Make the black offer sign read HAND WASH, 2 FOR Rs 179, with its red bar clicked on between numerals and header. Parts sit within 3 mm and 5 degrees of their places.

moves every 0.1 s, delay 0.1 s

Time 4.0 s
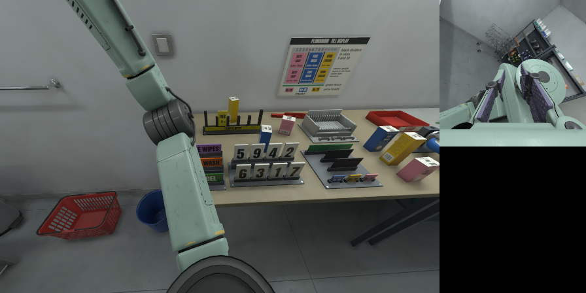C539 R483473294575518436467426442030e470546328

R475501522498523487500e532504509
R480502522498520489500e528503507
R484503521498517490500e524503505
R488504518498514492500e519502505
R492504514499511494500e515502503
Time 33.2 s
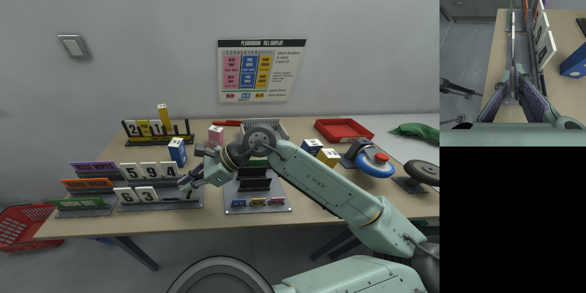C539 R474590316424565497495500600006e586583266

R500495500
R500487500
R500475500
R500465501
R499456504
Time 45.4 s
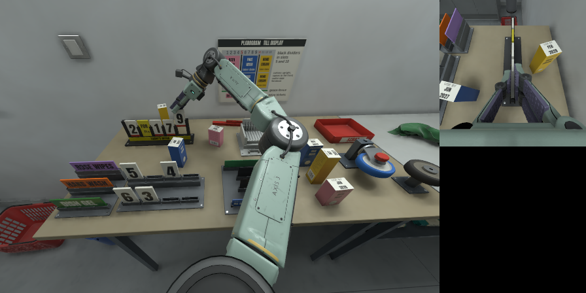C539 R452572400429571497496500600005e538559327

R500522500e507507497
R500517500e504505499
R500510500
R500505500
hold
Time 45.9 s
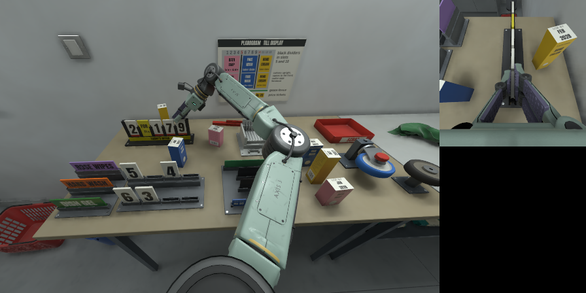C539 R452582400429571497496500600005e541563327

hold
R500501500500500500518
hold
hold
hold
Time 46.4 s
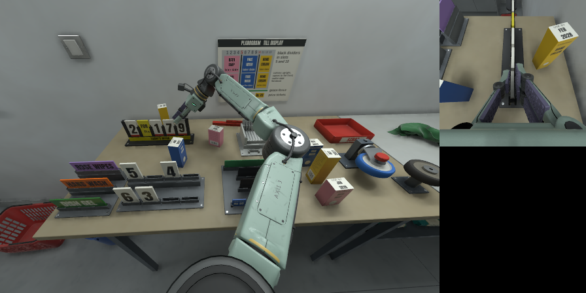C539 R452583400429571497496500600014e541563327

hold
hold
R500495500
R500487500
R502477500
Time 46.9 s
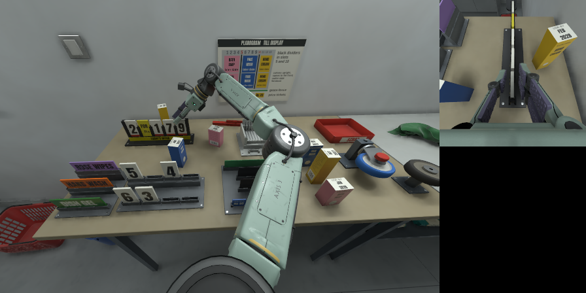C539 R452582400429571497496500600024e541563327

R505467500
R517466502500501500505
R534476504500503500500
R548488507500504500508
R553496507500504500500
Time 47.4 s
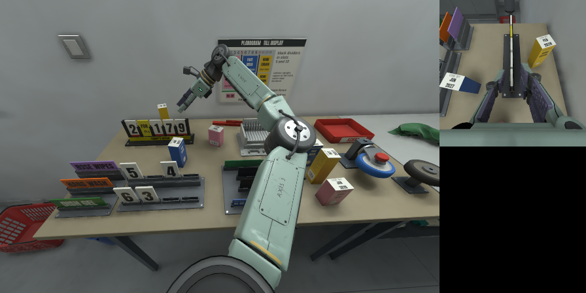C539 R462568401429571499499500600030e540556325

R555499507500504500505
R555500507500503500500
R554500507500503500505
R554501507500504500500
R550501506500504500504
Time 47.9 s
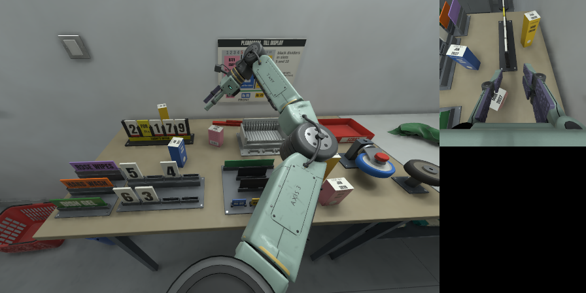C539 R490567404429570504505500600041e550557320

R544500506500503500500
R534500505500502499500
R523500503
R512500501500501499500
R505500501
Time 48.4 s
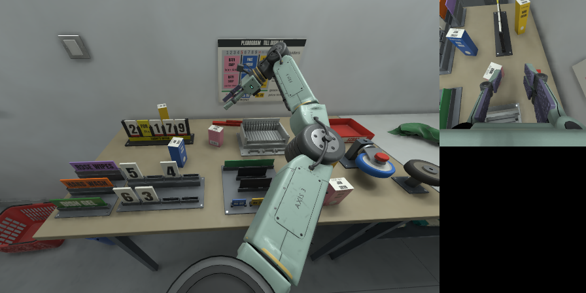C539 R509567406430571507510500600044e552557318

hold
hold
hold
Re500492498
Re500485495
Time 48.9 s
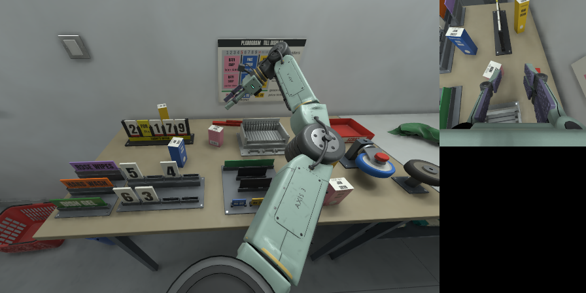C539 R509567406430571507510500599044e552557318

Re500481492
Re498480493
Re496479494
Re495480495
Re494481495
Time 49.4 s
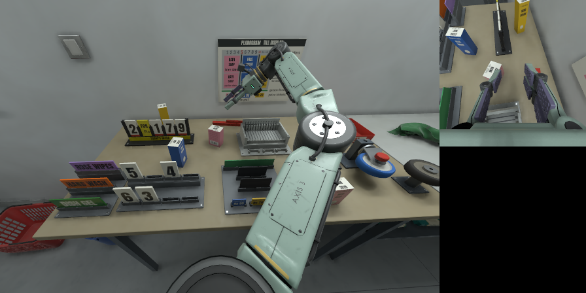C539 R509567406430571507510500599044e551548315

Re492481496
Re490482497
Re489483498
Re488483498
Re488484499
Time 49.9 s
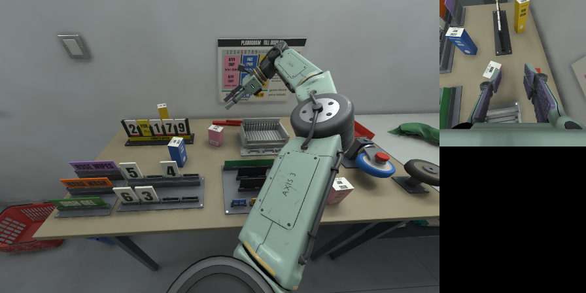C539 R509567406430571507510500600044e547538313

hold
hold
hold
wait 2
B504497500
B514490500
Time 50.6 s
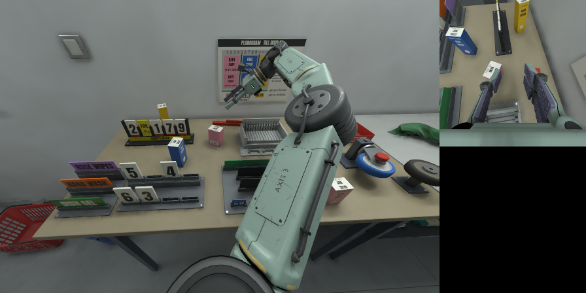C539 R509567406430571507510500599044e544534312

B528481500
R502503502499500501500 B540473500
B545469500
B544470500
B535476500
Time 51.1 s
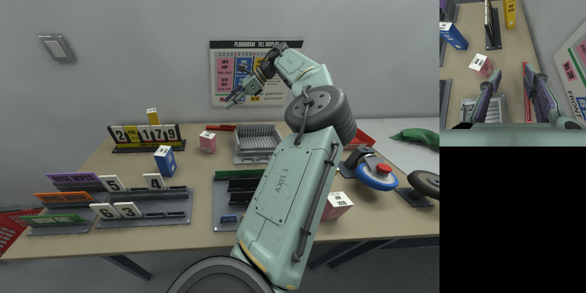C539 R509567406430571507510500599044e544535313

B523484500
B510493500
hold
R499498498
hold
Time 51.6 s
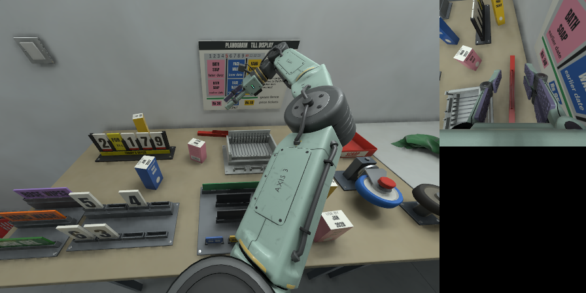C539 R509568406429570507510501600044e544535313

hold
hold
hold
R500507500
R500515500e510509499
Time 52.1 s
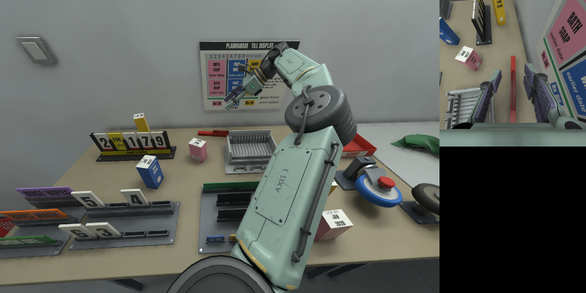C539 R509567406429571507510500599044e544535313

R500524500e516516498
R501530500e519520498
R500538500e520523498
R500542500e519526499
R500539500e514523499
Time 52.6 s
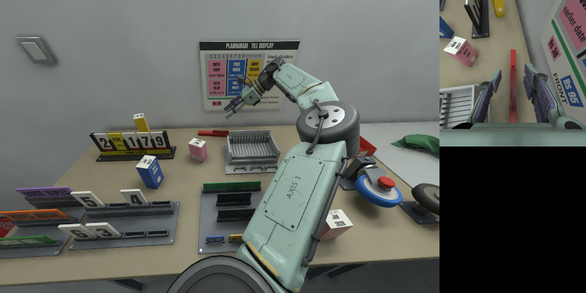C539 R509580406429571507510500599044e551543312

R501532500
R500521500
R500514500
R500507500
hold
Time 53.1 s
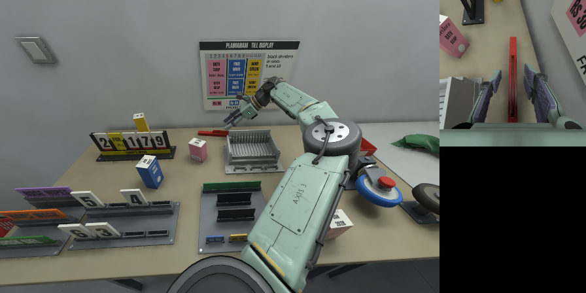C539 R509595406429570507510500599044e556550312

R500500500
hold
R500501500501500500497
R500506500
R500511500500500500492
R501516501
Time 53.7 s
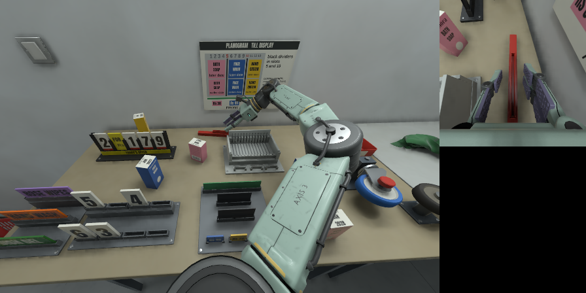C539 R509597406430571507510500600040e557551311

R500518501500500500496
R500516500
R500512499
R500506500
hold
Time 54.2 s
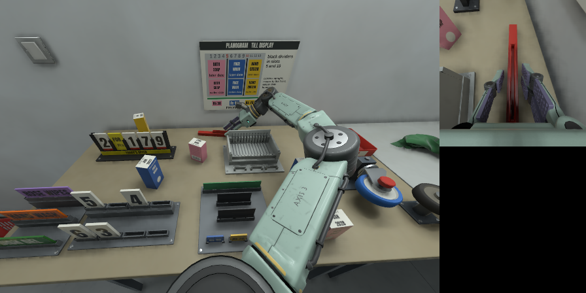C539 R509605406429571507510500600034e558555312

hold
R500499500500500500466
hold
hold
hold
hold
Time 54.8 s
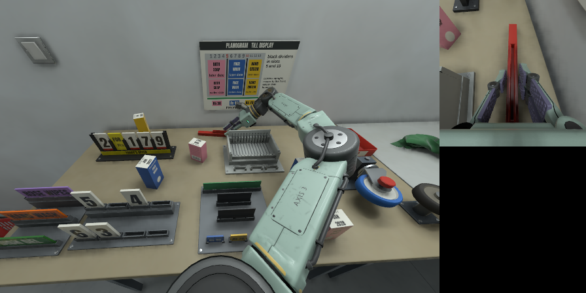C539 R509605406429571507510500600021e558555312

hold
hold
hold
R500499500
R500492500
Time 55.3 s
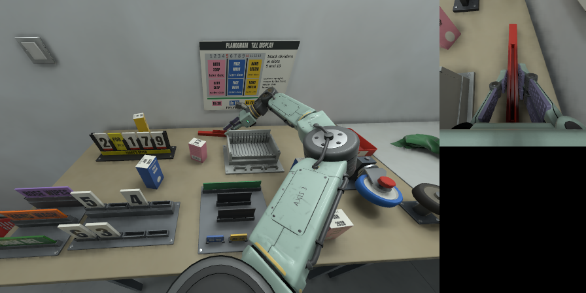C539 R509605406429571507510500599020e558555312

R500482500
R500468500e494483498
R500458500
R501449500
R499447499e491487502
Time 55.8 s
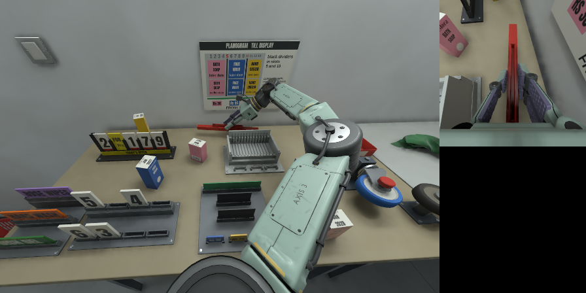C539 R509593407430571508510500599020e556549311

R493447498e492491501
R484452495500499500500e493494503
R470468490e500500500
R456483485500498500500e504502498
R448494482e506505499
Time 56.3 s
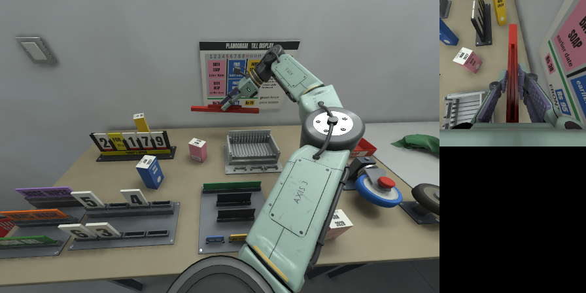C539 R503568404430571507509500600020e552545312

R447498482500498501500e503504500
R446500482500497501500e499501501
R448500482e496502505
R446500482500498500500e494504508
R447500482500498500500
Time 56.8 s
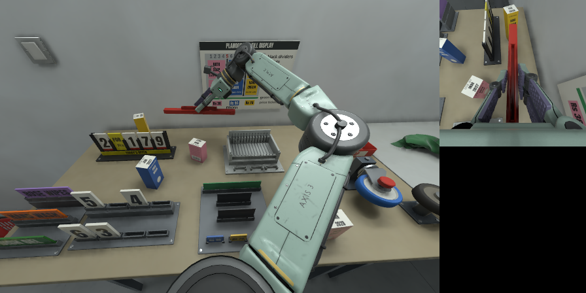C539 R475567395430571504505500600020e553546312

R446500482500497500500
R447500482500497500500e486504512
R447500482e484506514
R447500482500498501500e481499512
R448499482500498501500e479495511
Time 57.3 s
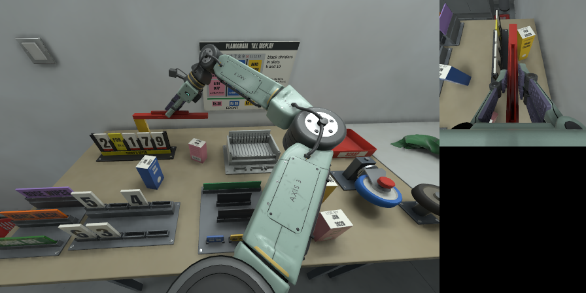C539 R448567386430571501501500600020e546547318

R447499481500498500500e476503515
R447500482500498500500
R448502483500498501500
R456507485500498501500
R465512487
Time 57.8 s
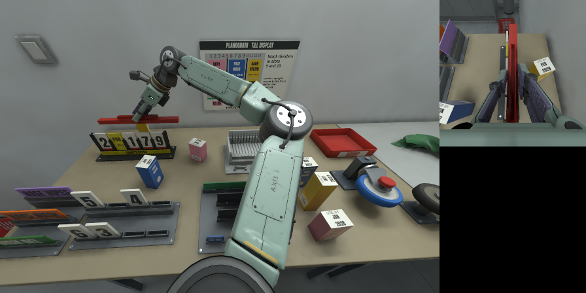C539 R420567377430571498498500600020e533546325

R479515493500499500500
R492514497
R498509499
R500503500
hold
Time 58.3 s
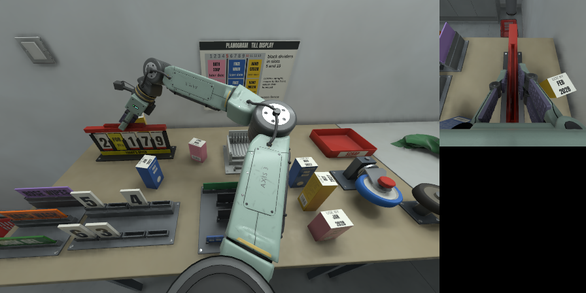C539 R410573374429571497496500600020e528548328

hold
R500504500
R500508499
R501511499501500501500
R501511500
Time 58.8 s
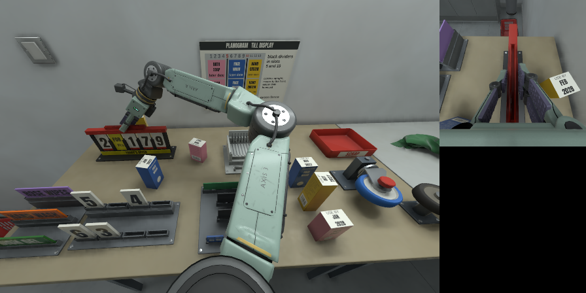C539 R410575373429571497496500600020e528548328

R501511500500500500500
R500511500
R500513500
R500517500
hold
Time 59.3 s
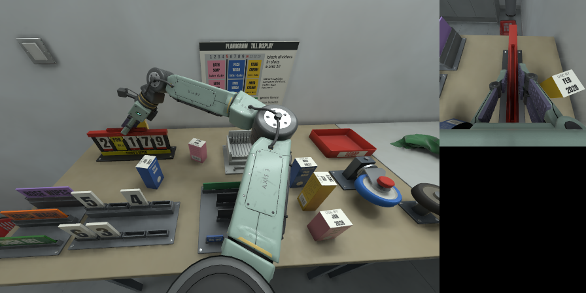C539 R409578374428569498496498600020e530551329

hold
R500511500
R500505500
R500501500
R500497500
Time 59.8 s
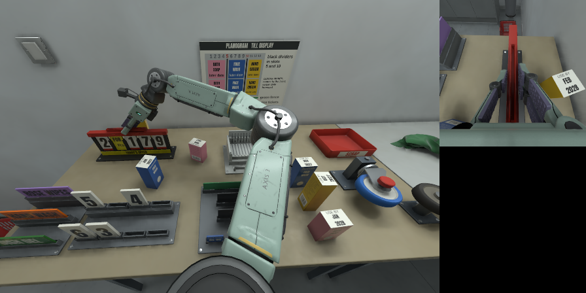C539 R410578374428569498496498600020e530551329

R500496500
hold
hold
R501498500
R501499500500500500519
R501500500
